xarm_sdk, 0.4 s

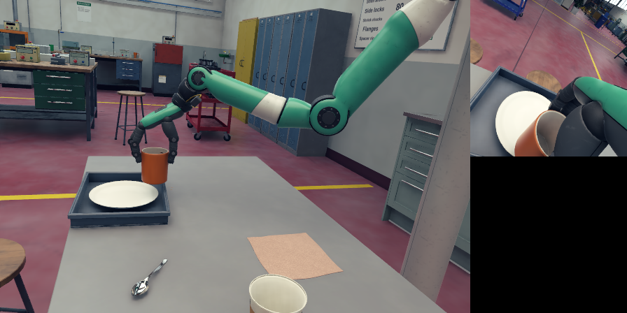R 705 -294 143, -2 1 -100, 97 -23 -2, 71, tips 22 13 153, 30 103 154, 6 104 155. Camera 811 687 457, -33 -90 -29, -94 31 10
arm.set_servo_cartesian([704.8, -294.2, 143.0, -179.0, -0.2, 76.5])
arm.set_gripper_position(504)
arm.move_thumb(21.5, 12.6, 153.4)
arm.move_index(30.2, 103.4, 154.4)
arm.move_middle(5.6, 103.7, 154.5)

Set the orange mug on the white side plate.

arm.set_servo_cartesian([782.0, -298.4, 133.5, -179.9, -0.2, 88.3])
arm.set_gripper_position(397)
arm.move_thumb(22.7, 34.9, 151.3)
arm.move_index(29.7, 88.7, 153.3)
arm.move_middle(5.9, 96.2, 153.5)
